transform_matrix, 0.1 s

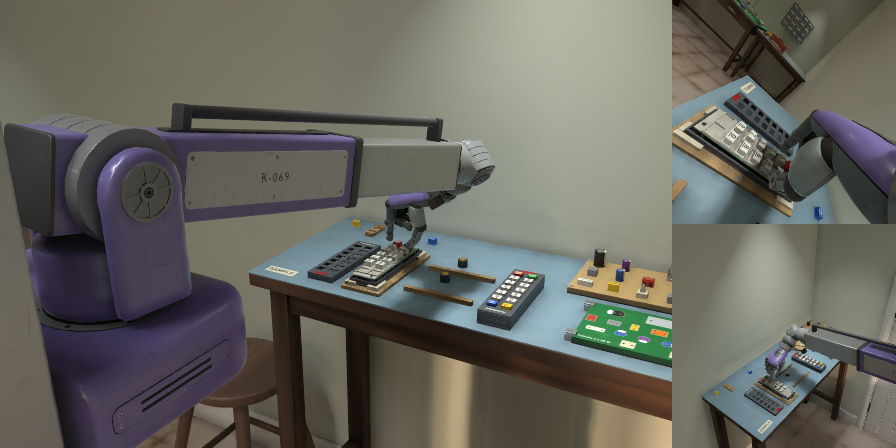R 760 47 63, 9 19 -98, 3 98 20, 13, tips 15 25 122, 15 70 123, 6 36 87, -8 31 78, -18 32 70. Base. Camera -368 -571 559, 78 53 -34, 55 -83 -3
matrix: -0.995 0.028 0.092 0.760 0.045 0.980 0.192 0.047 -0.085 0.195 -0.977 0.063; gripper: 0.013; thumb: 0.015 0.025 0.122; index: 0.015 0.070 0.123; middle: 0.006 0.036 0.087; ring: -0.008 0.031 0.078; little: -0.018 0.032 0.070
base: 0.000 0.000 0.000

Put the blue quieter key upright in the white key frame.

matrix: -0.995 0.028 0.091 0.762 0.045 0.980 0.192 0.047 -0.084 0.195 -0.977 0.062; thumb: 0.016 0.025 0.122; little: -0.018 0.032 0.071
base: 0.032 0.000 0.000
